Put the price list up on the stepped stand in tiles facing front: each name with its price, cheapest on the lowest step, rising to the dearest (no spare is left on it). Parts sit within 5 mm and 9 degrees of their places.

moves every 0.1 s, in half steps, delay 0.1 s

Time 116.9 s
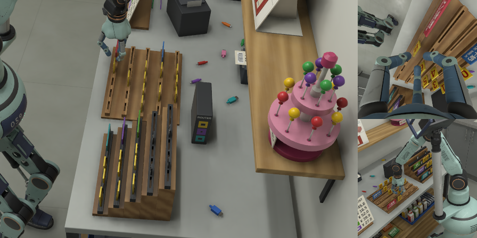C547 R481801598500600500600500496030t500477647i520511647m480512647e435673566

R500514500
hold
R500502500
hold
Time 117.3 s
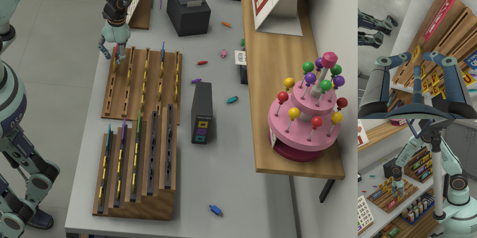C547 R481804598500600501600500496030t500477647i520511647m480512647e436674566

hold
R499510498t500506500i496498500m505497500
R501520498498500501500
R502526499t500506500i495497500m505497500
R500526500t500506500i495497500m505497500
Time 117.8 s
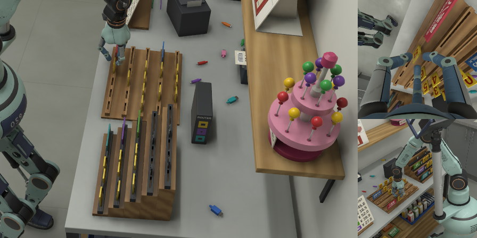C547 R481807597500600500600500496022t500482647i517510647m484510647e438676568

R500520500t500506500i495497500m505497500
R500512500t500506500i495497500m505497500
R500506500t500506500i495497500m505497500
Rt500506500i495497500m505497500
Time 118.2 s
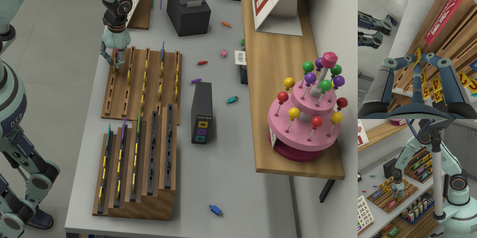C547 R481811598500600500600500496010t500488647i512507647m489507647e440677569

Rt500501499i499500499m506496499
Rm506496499
Rt500513493i486491491m514491491
R500498500t500524486i475484481m524485480
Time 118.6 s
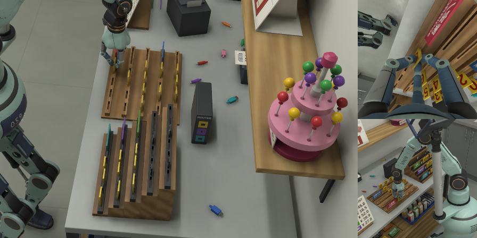C547 R481811597500600500600500496005t500488647i510507646m493505648e440677569

R500494500t500532479i468480472m530481470
R500478500t500530480i471481474m529480471
R501458496
R504434478t500528481
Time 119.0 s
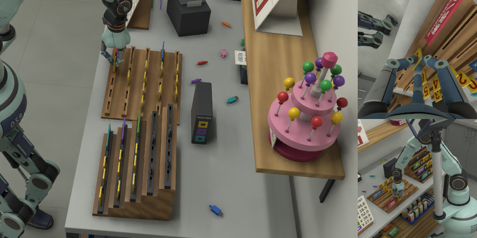C547 R481807597500600500600500496000t500492646i505505645m495505646e437675567

R508422456i471481473
R511432428
R511450407
R509464395
